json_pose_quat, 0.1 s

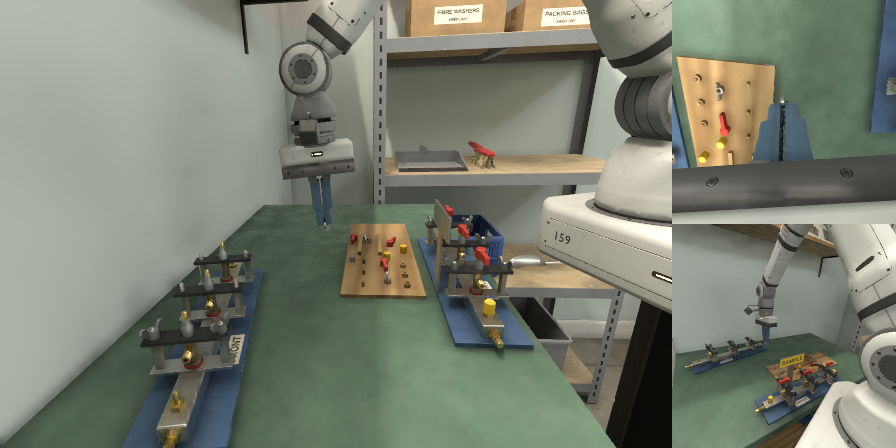R 526 -174 151, -7 0 -100, 98 -17 -7, 2. Base. Camera 643 373 320, -23 -92 -31, -97 25 -3
{"arm": {"position": [0.526, -0.174, 0.151], "rotation": [0.025, -0.765, -0.643, 0.026], "gripper": 0.002}, "base": [0.000, 0.000, 0.000]}

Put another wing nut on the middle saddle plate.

{"arm": {"position": [0.577, -0.153, 0.145], "rotation": [0.017, -0.763, -0.646, 0.017], "gripper": 0.000}}
